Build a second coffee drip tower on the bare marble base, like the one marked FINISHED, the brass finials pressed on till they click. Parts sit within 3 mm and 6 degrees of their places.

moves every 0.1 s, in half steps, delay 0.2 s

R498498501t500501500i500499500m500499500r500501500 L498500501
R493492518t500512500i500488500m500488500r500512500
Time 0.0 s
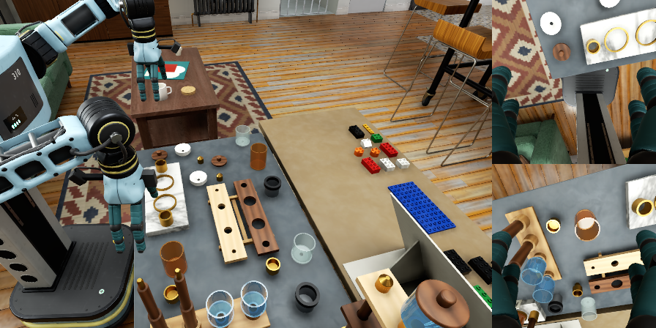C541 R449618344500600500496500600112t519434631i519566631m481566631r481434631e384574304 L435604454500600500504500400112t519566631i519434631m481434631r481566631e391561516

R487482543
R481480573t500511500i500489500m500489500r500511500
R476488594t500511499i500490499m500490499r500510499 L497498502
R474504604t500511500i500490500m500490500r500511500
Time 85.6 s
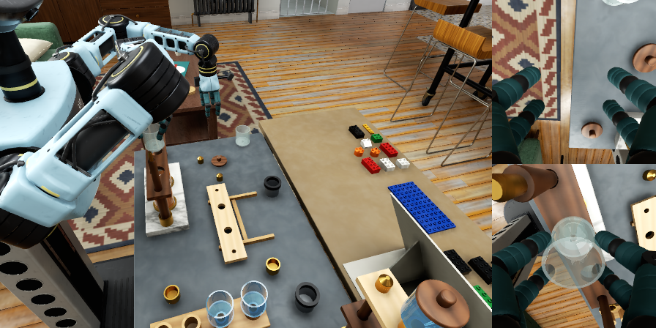C541 R436623423501600499599499488039t519472630i519527631m481527631r481472631e464552354 L471644491500600500531500405061t519539631i519461631m481461631r481539631e395583505

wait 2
R499500498
R499504498
R497508500
R497510500
R499512498
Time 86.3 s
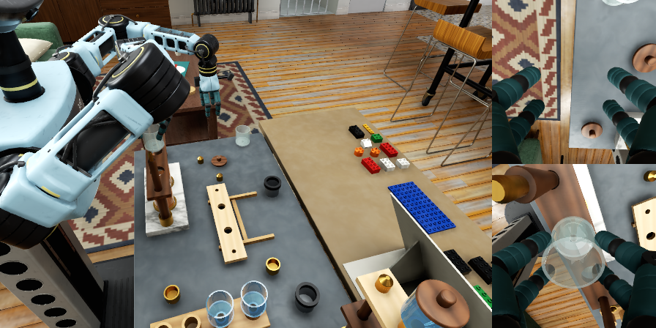C541 R436624423500600499599500488039t519472630i519527631m481527631r481472631e464552354 L471644491500600500531500405061t519538631i519461631m481461631r481539631e395583505

R500512497
R499514496
R498512497
R498512497
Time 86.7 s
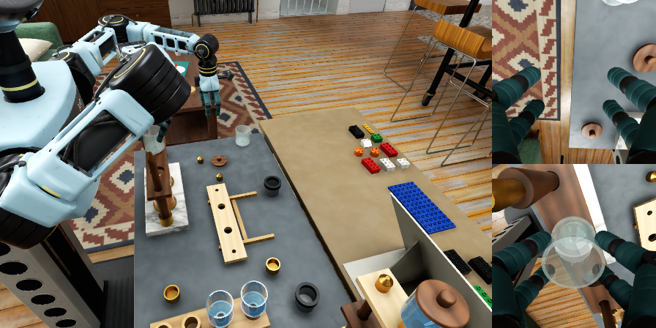C541 R436626423500600499599500488039t519472630i519527631m481527631r481472631e465553355 L470644491500600500531500405061t519539631i519461631m481461631r481539631e395583505

R499512498
hold
hold
Ri501484496m501484496r501517496
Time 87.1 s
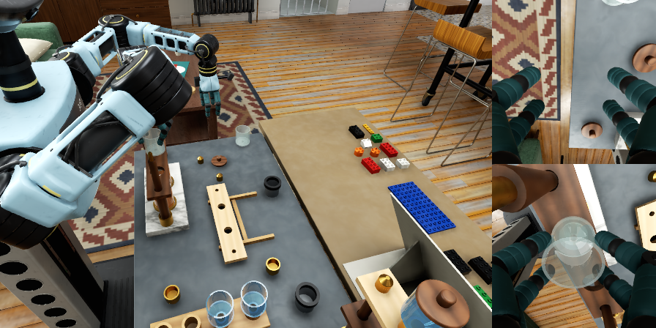C541 R436628423500600499599500488039t519472630i519527631m481527631r481472631e465554355 L470644491500600500531500405061t519539631i519461631m481461631r481539631e395583505

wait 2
Rt500505499i500492498m500492498r500509498
Rt500499500i500499500m500499500r500500499
Rt500498500i500502500m500502500r500498500
Rt500496500i500504500m500504500r500496500
Rt500494500i500507500m500507500r500494500
Rt500494500i500508500m500507500r500494500
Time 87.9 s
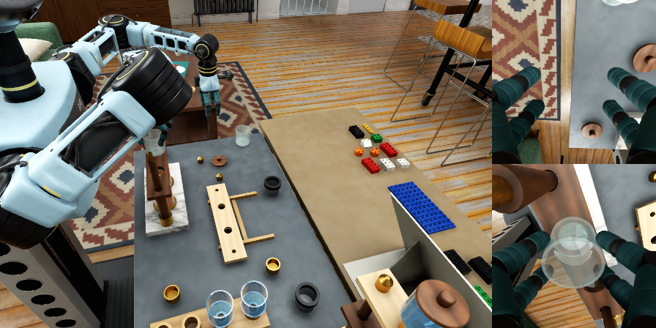C541 R436629423500600499599500488044t519469630i519529631m481529631r481469631e465554355 L470644491500600500531500405061t519538631i519461631m481461631r481539631e395583505

Rt500497500i500505500m500505500r500496500
R498500497
hold
hold
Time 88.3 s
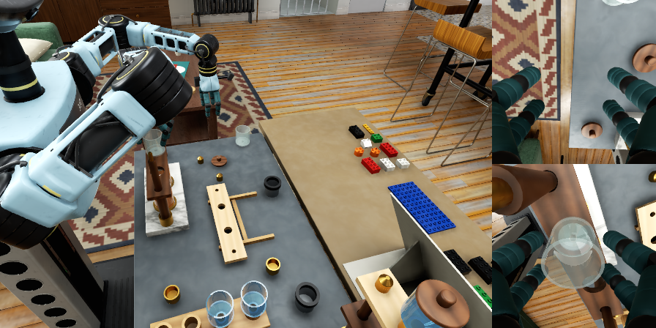C541 R436629423500600499599500488055t519464630i519536631m481536631r481464631e465554355 L470644491500600500531500405061t519538631i519461631m481461631r481539631e395583505

Rt500500501
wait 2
R499466498 L528492491500494500500
R505434496 L561488484500488500500
R534426482e505476464 L593496476500484500500
R568442463t500496500i500504501m500504501r500497501 L606514474502482499500
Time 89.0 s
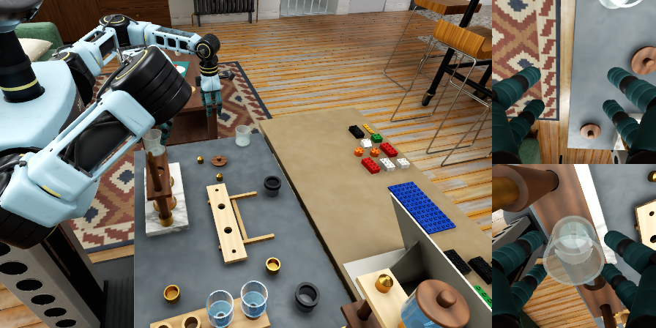C541 R436622423500600499599500488055t519464631i519536631m481536631r481464631e465553354 L477643490500600500535500406061t519538631i519461631m481461631r481539631e400582504

R593464451 L609534471502480499500
R604478445t500497500i500503500m500503500 L603550474502480499500
R609488444 L581558478500484497500
R609492444 L555558486500488497500
